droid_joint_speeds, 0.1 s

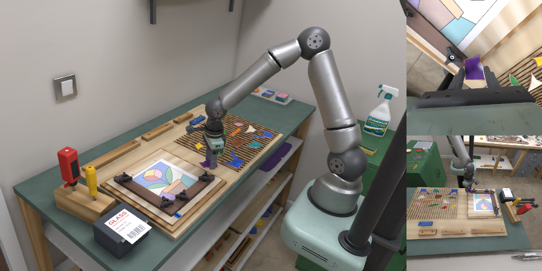R joints 19 30 43 117 -30 44 -8, 465 121 92, 0 -1 -100, 78 -63 0, 46. Torso joints 588. Base. Camera -21 929 762, 47 -72 -51, -80 -59 8

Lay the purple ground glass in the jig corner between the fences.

[-0.91, 0.16, -0.38, -0.46, 0.16, 0.13, 1.44, 0.67, 0.000, 0.000, 0.000, 0.00]
